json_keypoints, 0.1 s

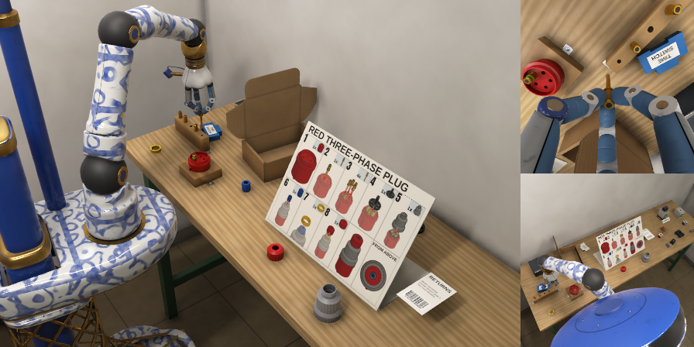R 422 287 1021, 1 0 -100, 93 37 1, 7, tips 0 -10 147, 11 7 146, -10 6 146. Base. Camera -126 -1267 1980, 35 73 -59, 90 -44 -2
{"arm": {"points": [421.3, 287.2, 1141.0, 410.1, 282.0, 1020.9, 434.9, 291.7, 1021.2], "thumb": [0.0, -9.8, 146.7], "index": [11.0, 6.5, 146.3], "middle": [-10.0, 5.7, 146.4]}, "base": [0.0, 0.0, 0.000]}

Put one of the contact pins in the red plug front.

{"arm": {"points": [410.3, 246.5, 1143.8, 401.7, 242.1, 1023.8, 420.3, 249.4, 1023.8], "thumb": [0.0, 1.2, 140.7], "index": [-3.0, -1.4, 138.3], "middle": [3.0, -2.2, 138.4]}, "base": [-0.2, 0.1, 0.000]}
